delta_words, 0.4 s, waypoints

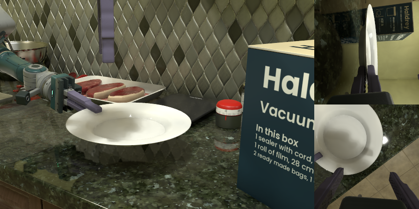R -81 84 578, 0 100 0, 20 0 -98, 80. L -129 236 725, 74 16 -65, 12 -99 -11, 3. Camera 1214, 0 29 96, 100 -1 0

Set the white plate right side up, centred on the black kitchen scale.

R right 0 L right 13 up 7 away 111 tipnear 1 ccw 25 tipright 1 close 3
